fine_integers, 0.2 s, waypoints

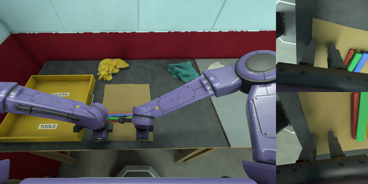R 315 -17 18, -1 0 -100, 100 0 -1, 30. L 313 153 17, -1 0 -100, 100 1 -1, 30. Base. Head 0 54. Camera 123 0 637, 58 0 -81, 0 -100 0
31491,-1723,1849,-22184,-22142,11,3041,31318,15312,1677,-22027,-22295,43,2987,0,0,0,-3,9507

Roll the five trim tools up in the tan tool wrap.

31498,-1718,1238,-22184,-22150,-29,3041,31326,15320,1065,-22046,-22315,48,2987,-1,0,1,-31,9489
